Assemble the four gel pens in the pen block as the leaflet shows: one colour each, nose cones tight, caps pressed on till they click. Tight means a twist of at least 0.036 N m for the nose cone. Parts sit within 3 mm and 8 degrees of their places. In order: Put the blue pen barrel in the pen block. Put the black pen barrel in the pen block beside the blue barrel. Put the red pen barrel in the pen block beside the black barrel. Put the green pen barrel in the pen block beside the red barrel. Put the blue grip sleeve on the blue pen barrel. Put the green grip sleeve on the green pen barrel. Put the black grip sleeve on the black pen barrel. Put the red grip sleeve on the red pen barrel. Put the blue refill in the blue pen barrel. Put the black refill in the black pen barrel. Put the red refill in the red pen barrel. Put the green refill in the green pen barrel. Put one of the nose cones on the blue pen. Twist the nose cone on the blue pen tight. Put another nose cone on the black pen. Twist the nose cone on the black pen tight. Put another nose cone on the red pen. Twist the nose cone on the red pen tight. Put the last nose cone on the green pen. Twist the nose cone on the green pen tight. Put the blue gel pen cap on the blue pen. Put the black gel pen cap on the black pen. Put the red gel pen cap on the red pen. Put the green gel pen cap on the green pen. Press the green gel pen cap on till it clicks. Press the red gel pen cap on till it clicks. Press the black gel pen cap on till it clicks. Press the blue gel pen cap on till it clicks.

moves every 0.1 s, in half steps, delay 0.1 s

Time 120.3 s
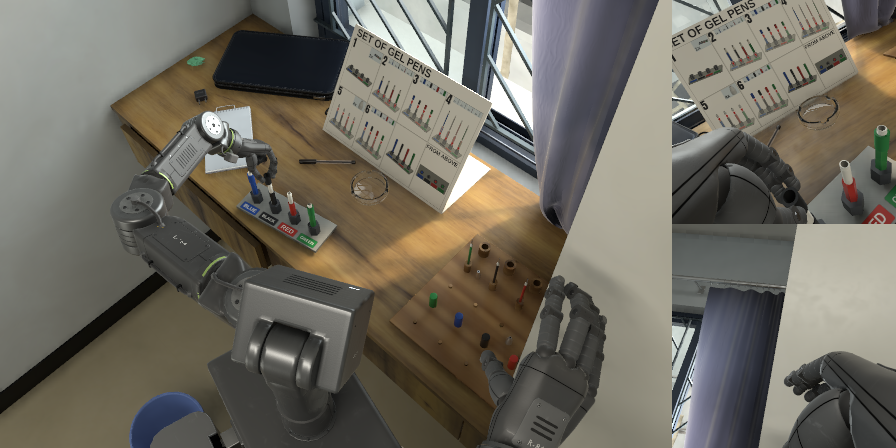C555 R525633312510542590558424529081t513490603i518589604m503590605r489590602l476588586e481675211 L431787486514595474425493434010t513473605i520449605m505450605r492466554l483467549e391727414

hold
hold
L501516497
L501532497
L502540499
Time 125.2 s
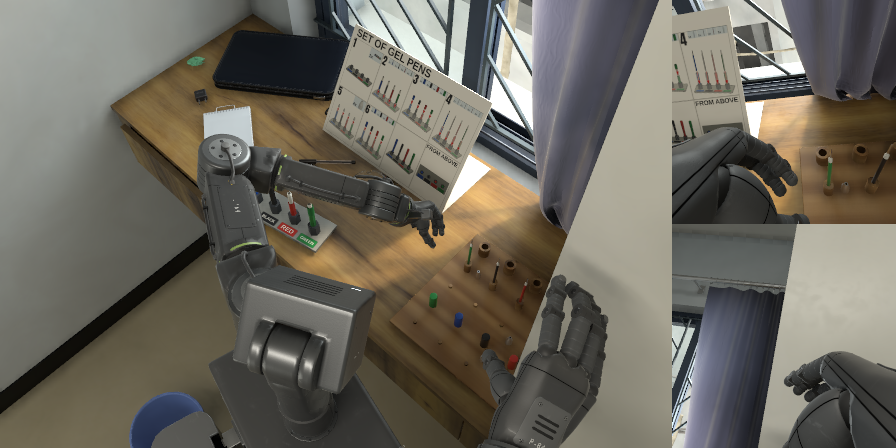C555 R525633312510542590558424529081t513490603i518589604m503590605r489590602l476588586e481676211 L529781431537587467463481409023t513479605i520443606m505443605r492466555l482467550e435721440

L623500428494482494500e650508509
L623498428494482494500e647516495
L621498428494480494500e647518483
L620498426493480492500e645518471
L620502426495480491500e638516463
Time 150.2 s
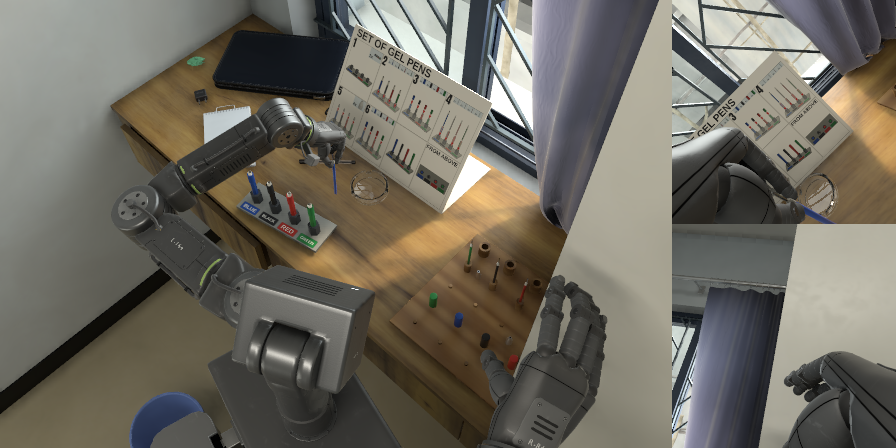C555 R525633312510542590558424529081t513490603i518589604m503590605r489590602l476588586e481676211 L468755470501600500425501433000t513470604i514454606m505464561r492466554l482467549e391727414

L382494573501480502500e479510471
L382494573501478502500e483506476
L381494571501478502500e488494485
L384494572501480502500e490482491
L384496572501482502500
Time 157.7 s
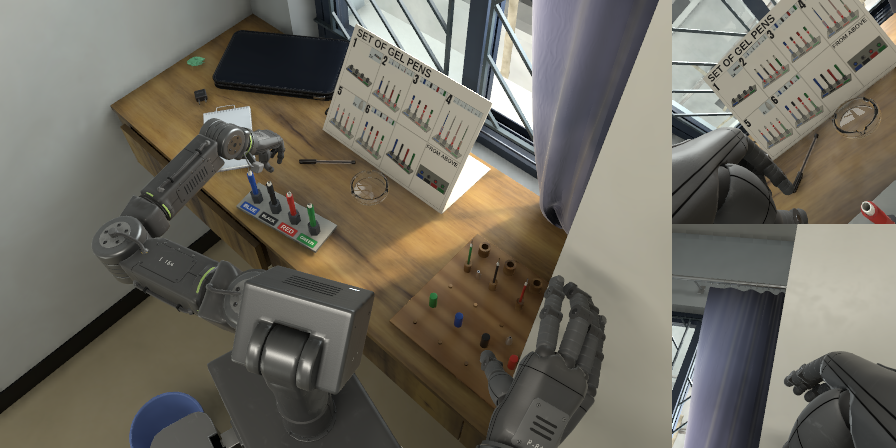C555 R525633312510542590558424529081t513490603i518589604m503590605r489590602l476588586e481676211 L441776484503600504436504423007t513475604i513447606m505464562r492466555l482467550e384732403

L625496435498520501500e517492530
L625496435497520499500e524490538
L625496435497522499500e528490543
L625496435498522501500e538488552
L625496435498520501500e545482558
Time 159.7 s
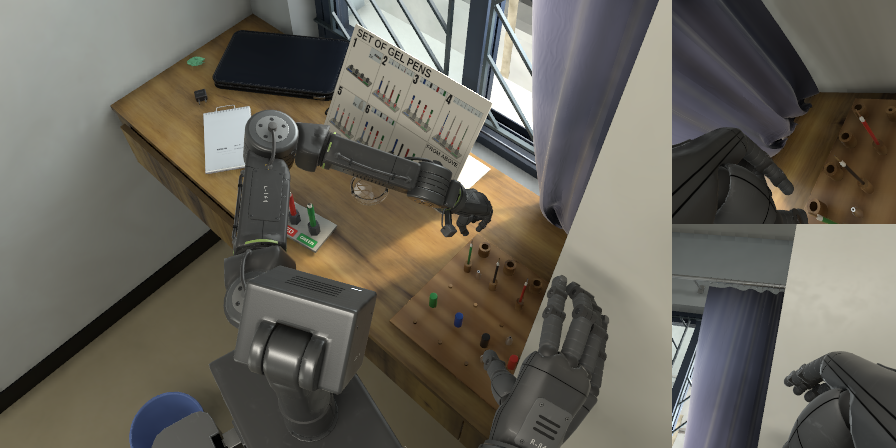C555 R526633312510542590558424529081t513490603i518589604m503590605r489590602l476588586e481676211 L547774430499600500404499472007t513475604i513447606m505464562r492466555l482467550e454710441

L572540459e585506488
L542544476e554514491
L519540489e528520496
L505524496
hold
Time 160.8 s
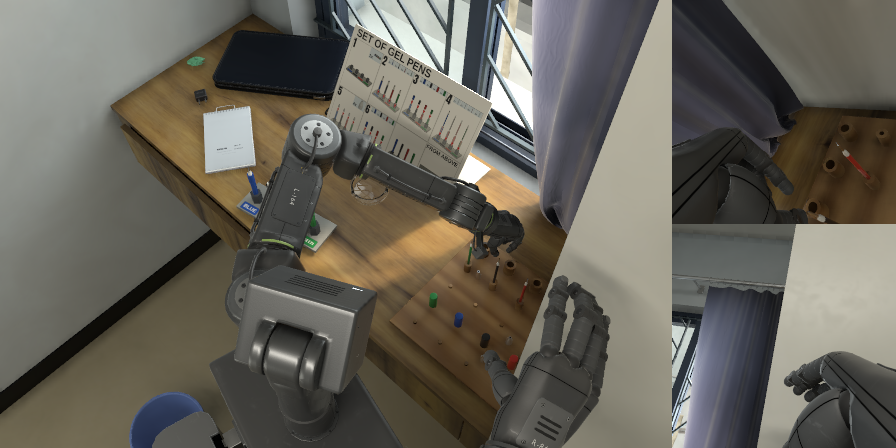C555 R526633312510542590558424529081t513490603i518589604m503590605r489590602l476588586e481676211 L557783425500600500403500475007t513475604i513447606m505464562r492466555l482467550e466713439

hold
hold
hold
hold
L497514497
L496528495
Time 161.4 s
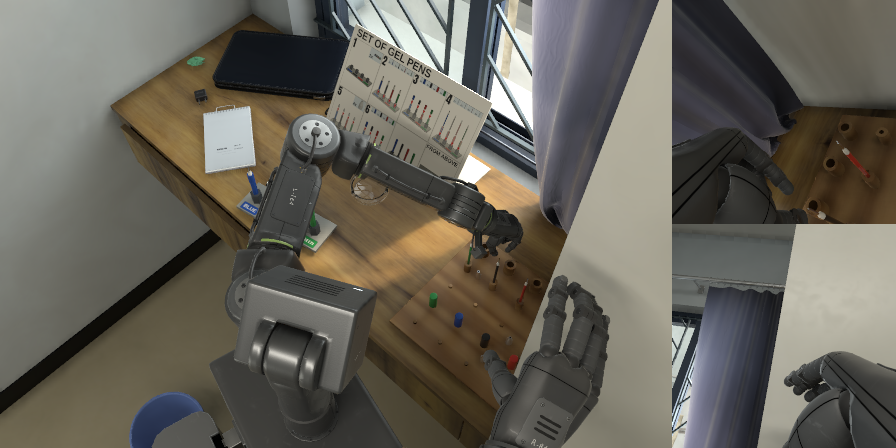C555 R526633312510542590558424529081t513490603i518589604m503590605r489590602l476588586e481676211 L557783425500600500403500475007t513475604i513447606m505464562r492466555l482467550e466713439

L494546496
L497554497
L497550499
L497538499
L497520499
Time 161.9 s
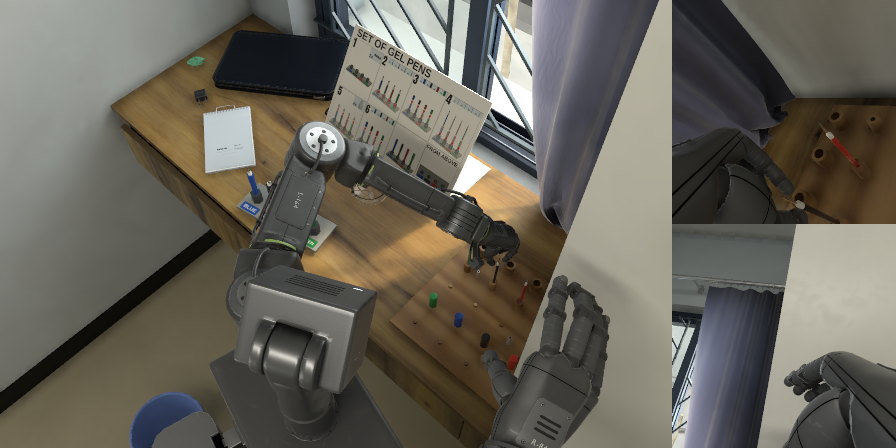C555 R526633312510542590558424529081t513490603i518589604m503590605r489590602l476588586e481676211 L556793425500600500403500475007t513475604i513447606m505464562r492466555l482467550e468718439

hold
hold
Lt500497500i501505500
L499500498501502502500t500495500i501507500
Lt500495500i501507500
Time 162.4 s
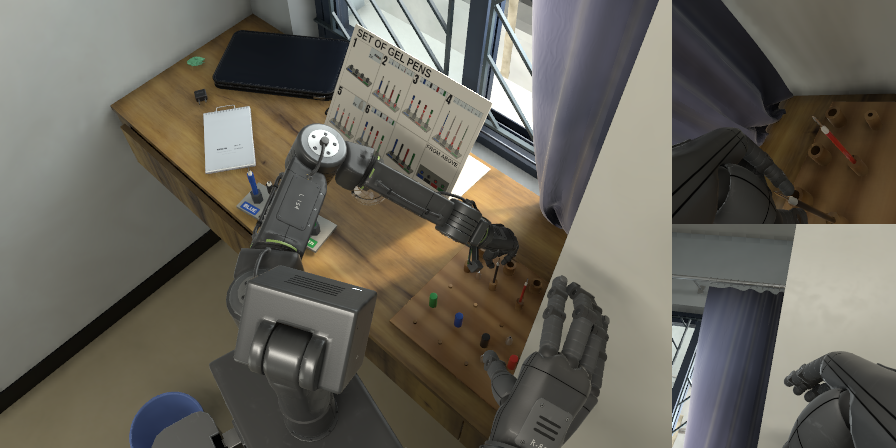C555 R526633312510542590558424529081t513490603i518589604m503590605r489590602l476588586e481676211 L556794425500600500403500475003t513472605i513450606m505464562r492466555l482467550e468719439

Lt500495500i501507499
L497498499t500495500i501506499
Lt500499499i500503499
Ll500500499
Lm500500499r500500499
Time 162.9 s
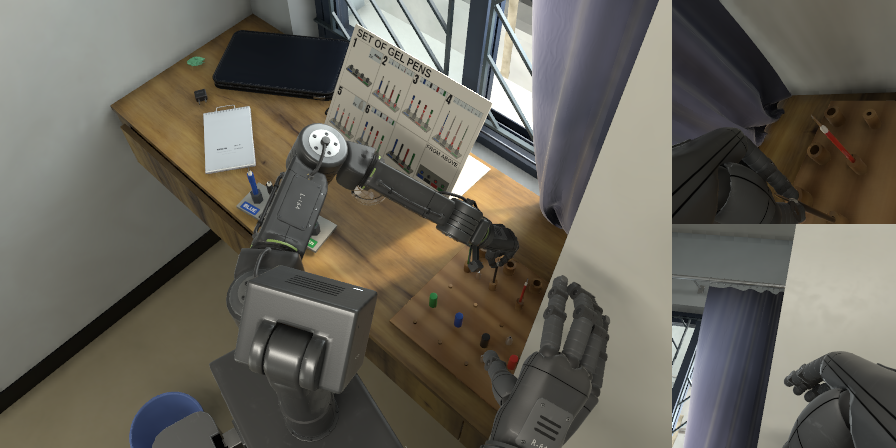C555 R526633312510542590558424529081t513490603i518589604m503590605r489590602l476588586e481676211 L556794425499600500403499476000t513470605i514455606m505464562r492466555l482467550e468719439

hold
hold
L499482498
L497462499
L496438499e488470502
L487426505500498500500e478464504
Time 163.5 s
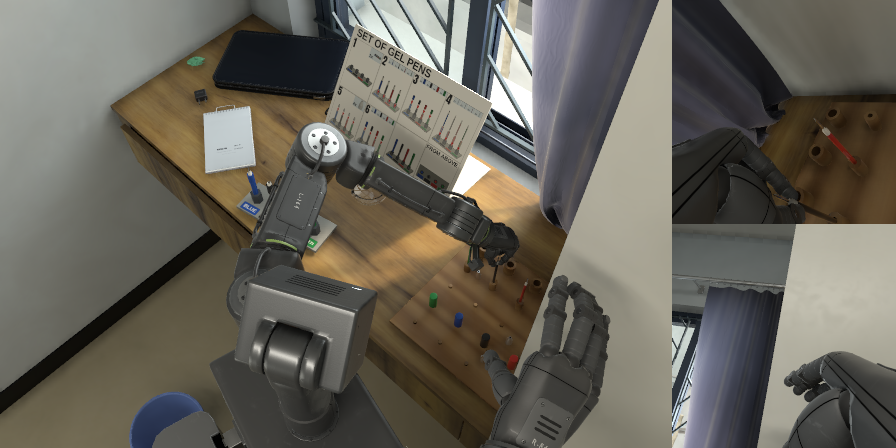C555 R526633312510542590558424529081t513490603i518589604m503590605r489590602l476588586e481676211 L556791425499600500403499476000t513471604i514455606m505464561r492466554l482467549e467716439

L462422518500496500500e448464508
L433428533500492500500e417470511
L405440548500488500500
L385454559500484500500
L375464565500482500500
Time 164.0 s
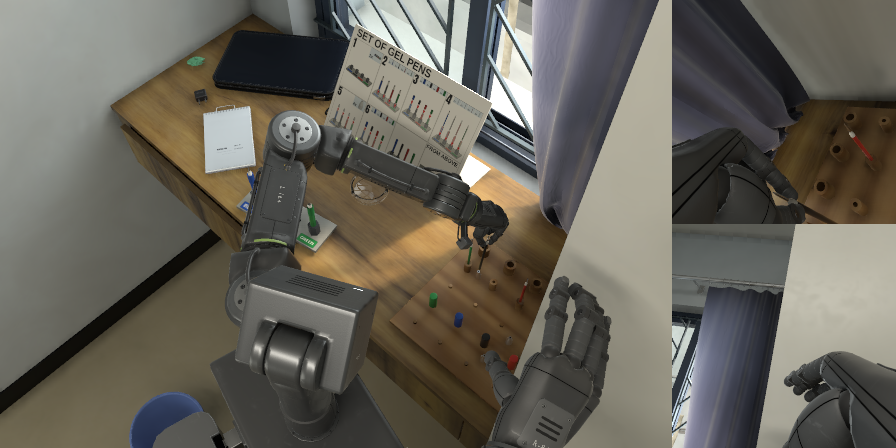C555 R526633312510542590558424529081t513490603i518589604m503590605r489590602l476588586e481676211 L547777429500600500404500472000t513471604i514455606m505464561r492466554l482467549e455711441

L371468566500480500500
L371470566500480500500
L371472566501480502500
L371472566501480502500
L371472566501480502500
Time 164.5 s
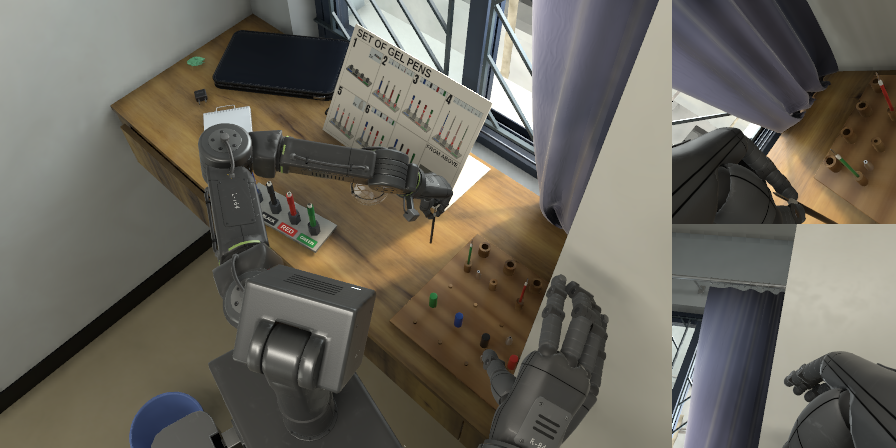C555 R526633312510542590558424529081t513490603i518589604m503590605r489590602l476588586e481676211 L521770443500600500409500459000t513471604i514455606m505464561r492466554l482467549e425716438

L371472566501480502500e393548441
L371472566501480502500e403548438
L371472566501480502500e415550435
L371472566500480500500e428542437
L372472568500480500500e437540438
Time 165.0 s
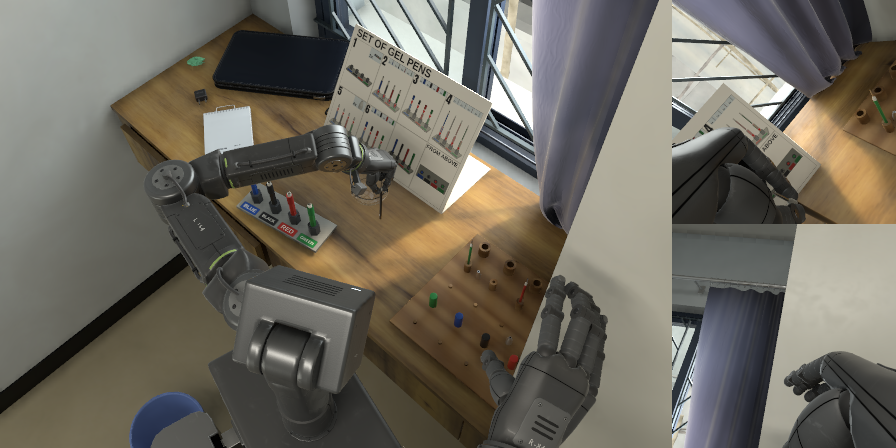C555 R525633312510542590558424529081t513490603i518589604m503590605r489590602l476588586e481676211 L492764459500600500416500445000t513471604i514455606m505464561r492466554l482467549e400727423

L373472567501478502500e448532445
L372472568501478502500e459526451
L372472568499478503500e463510458
L371472566499480503500e467496463
L371472566501480502500e469474469
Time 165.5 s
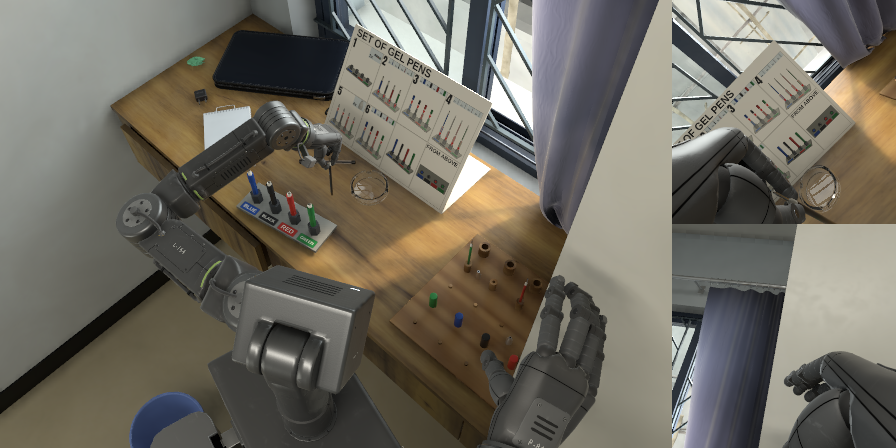C555 R525633312510542590558424529081t513490603i518589604m503590605r489590602l476588586e481676211 L466758473500600500425500434000t513471604i514455606m505464561r492466554l482467549e390732413

L373476566501480502500
L377482566503482501500
L393500556501486502500
L415520546
L444534529
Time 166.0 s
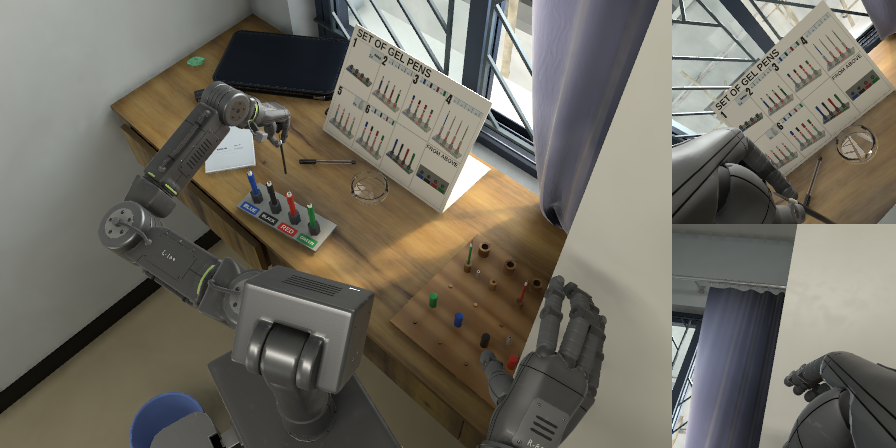C555 R525633312510542590558424529081t513490603i518589604m503590605r489590602l476588586e481676211 L441755486500600499434500425000t513471604i514455606m505464561r492466554l482467549e387729408

L473538514
L491526505503498501500
L500514500
hold
hold
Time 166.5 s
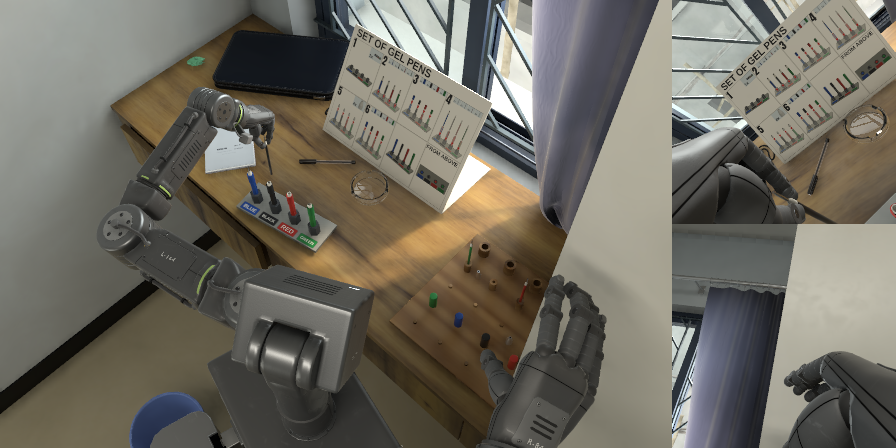C555 R525633312510542590558424529081t513490603i518589604m503590605r489590602l476588586e481676211 L435761489500600500435500424000t513471604i514455606m505464561r492466554l482467549e386730407

hold
hold
hold
L505498496
hold
L506498498
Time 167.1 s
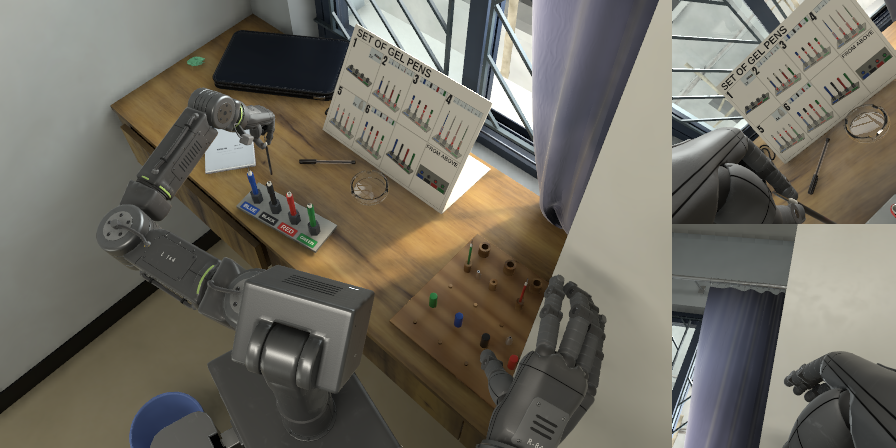C555 R525633312510542590558424529081t513490603i518589604m503590605r489590602l476588586e481676211 L436761489500600500435500424000t513471604i514455606m505464561r492466554l482467549e386730407

L504498499
hold
hold
L492504490503500497500
L482510481504500494500
L479512478506500494500e483524466
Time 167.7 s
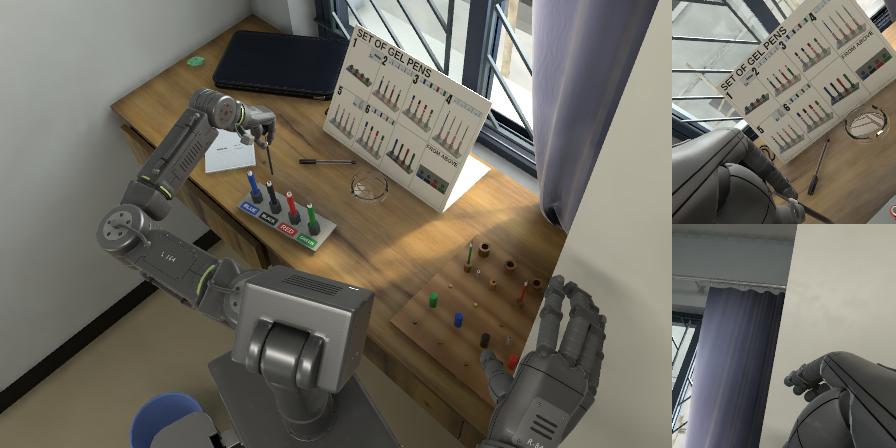C555 R525633312510542590558424529081t513490603i518589604m503590605r489590602l476588586e481676211 L435762488500600501435501424000t513471604i514455606m505464561r492466554l482467549e385730406

L482510481
L490508489503500497500
L496508495
L501510497
L504514499
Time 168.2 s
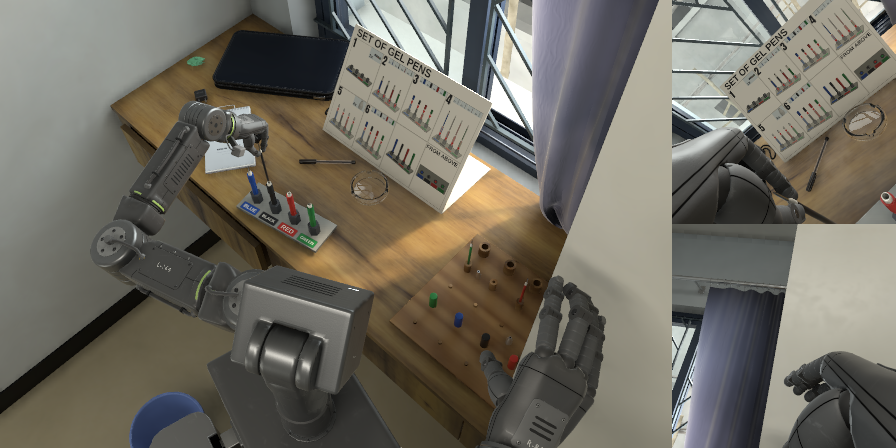C555 R525633312510542590558424529081t513490603i518589604m503590605r489590602l476588586e481676211 L432764486503600504435505424000t513471604i514455606m505464561r492466554l482467549e383733402

L501516497
L501514497
L501510497
hold
hold
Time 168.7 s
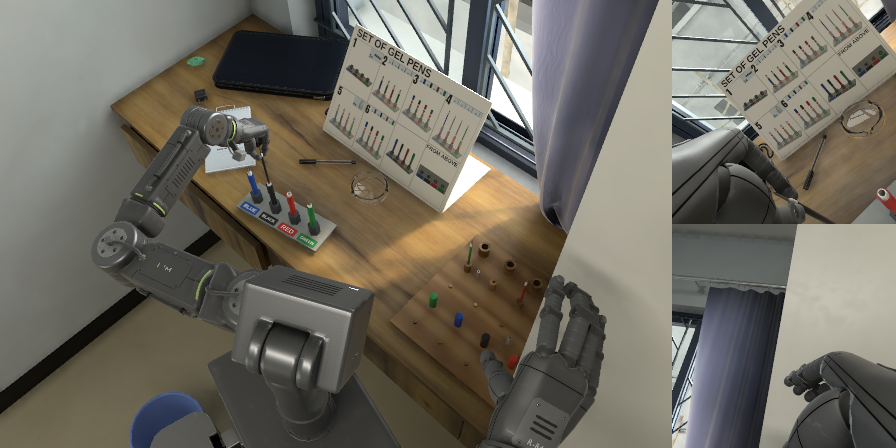C555 R525633312510542590558424529081t513490603i518589604m503590605r489590602l476588586e481676211 L432767486503600503435505424000t513471604i514455606m505464561r492466554l482467549e383734401

L502498499
hold
hold
L502514499
L502534499
L501562497
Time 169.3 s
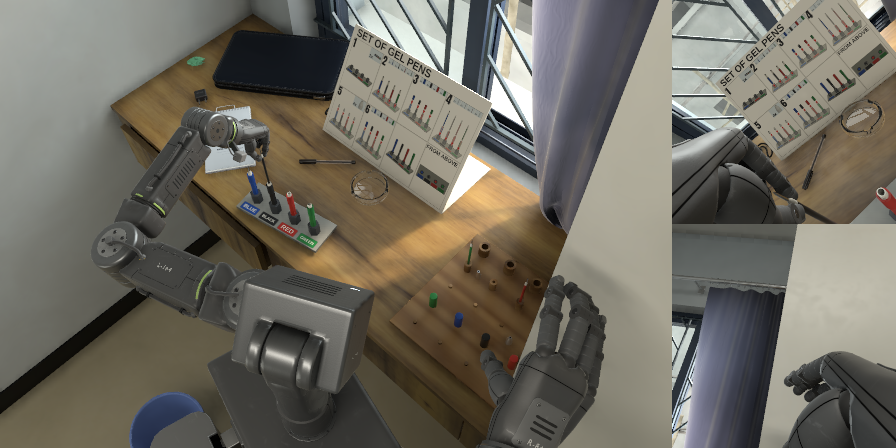C555 R525633312510542590558424529081t513490603i518589604m503590605r489590602l476588586e481676211 L432769486503600504435505424000t513471604i514455606m505464561r492466554l482467549e383734401

L501584497e505526496
L501590497
L501584497
L503564497
L501546497
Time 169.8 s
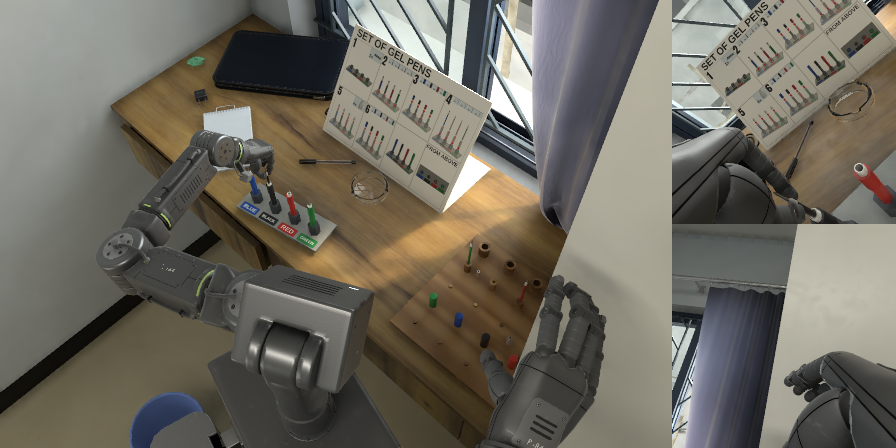C555 R525633312510542590558424529081t513490603i518589604m503590605r489590602l476588586e481675211 L432785486503600503435505424000t513471604i514455606m505464561r492466554l482467549e384738400

L504524499
hold
hold
hold
Li500501500
Lt500499500
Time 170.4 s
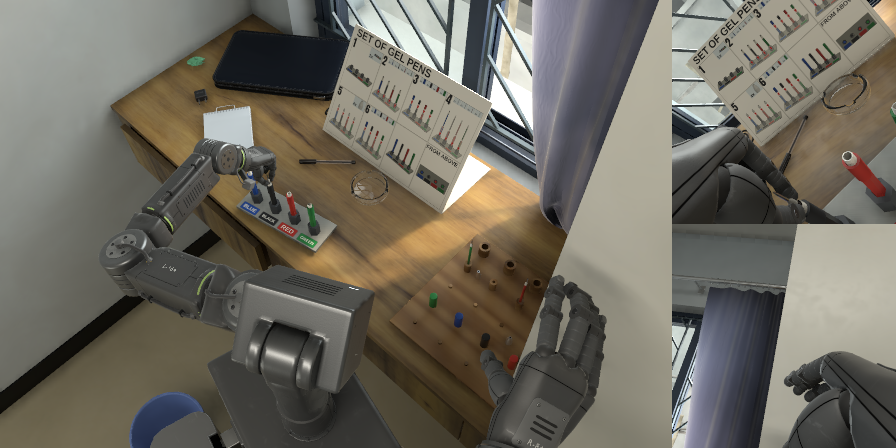C555 R525633312510542590558424529081t513490603i518589604m503590605r489590602l476588586e481676211 L432790486503600504435505424000t513471604i514455606m505464561r492466554l482467549e384739401

Lt500501500i500499500
Lt500502500
Lt500502500i500498500
Lt500503500i500497500
Lt500504500i499493500m500500501r500500501
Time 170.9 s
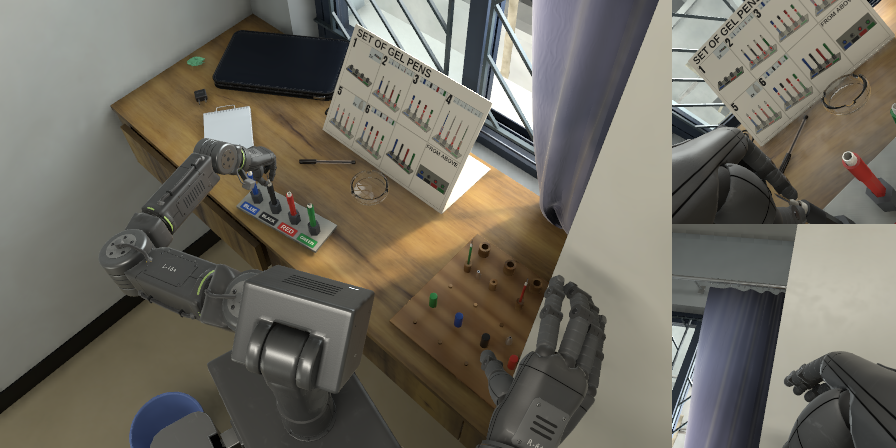C555 R525633312510542590558424529081t513490603i518589604m503590605r489590602l476588586e481676211 L432790486503600504435505424001t513472604i514454606m505464561r492466554l482467549e384739401

Lt500502500l500500501
hold
hold
hold
hold
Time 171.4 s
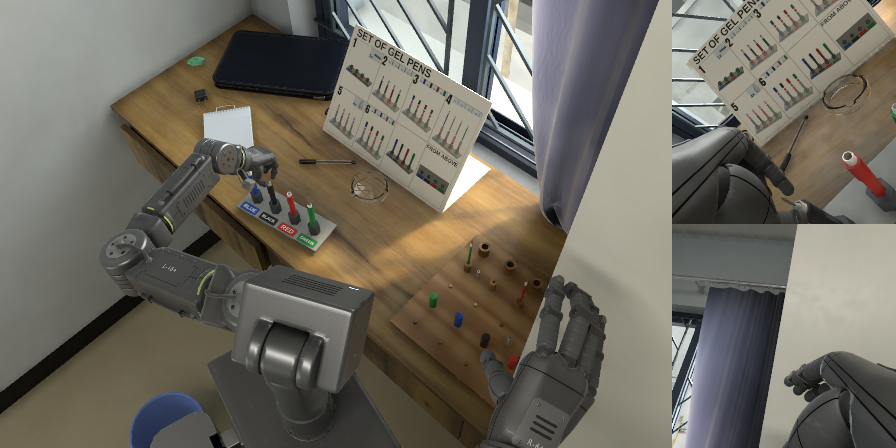C555 R525633312510542590558424529081t513490603i518589604m503590605r489590602l476588586e481676211 L432790486503600503435505424007t513475604i513447606m505464562r492466555l482467550e384739401

L502482499
L501462497
L509444495
L519434489500502500500e496488499
L546440475500504500500
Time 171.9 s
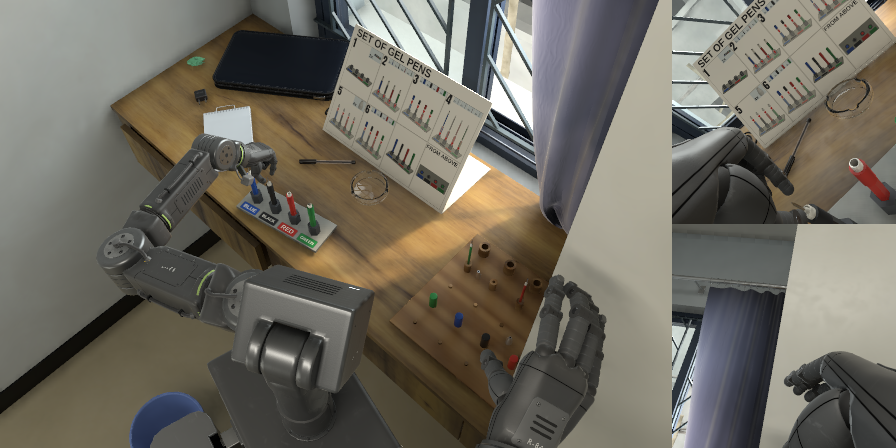C555 R525633312510542590558424529081t513490603i518589604m503590605r489590602l476588586e481676211 L433784485503600504435505424007t513475604i513447606m505464562r492466555l482467550e384737400

L577452459500506500500
L602470446498512501500
L615484437498516501500e509490520
L621492435498520501500e514494527
L624494431498520501500e519494534
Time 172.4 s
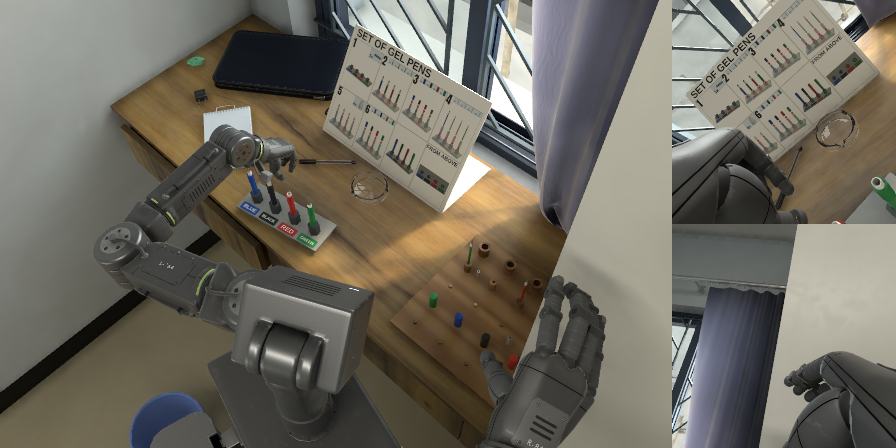C555 R525633312510542590558424529081t513490603i518589604m503590605r489590602l476588586e481676211 L450776476503600503430504429007t513475604i513447606m505464562r492466555l482467550e384735403

L622496432498522501500e523490540
L622496432498522501500e530488548
L623496434500522500500e540484556
L625496433500520500500e546480562
L625496433500520500500e554476567
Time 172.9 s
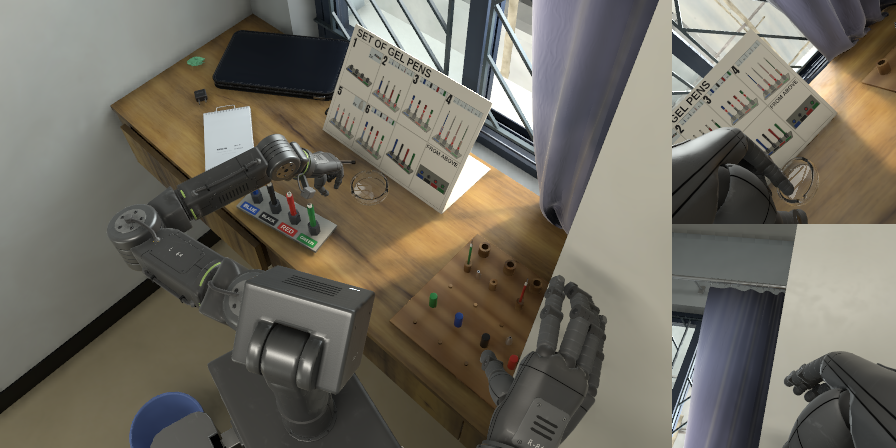C555 R525633312510542590558424529081t513490603i518589604m503590605r489590602l476588586e481675211 L475775462502600502420503440007t513475604i513447606m505464562r492466555l482467550e391732414

L622496432497520499500
L622496432497522499500
L620496433498522501500
L622496432498522501500
L622496432500522500500
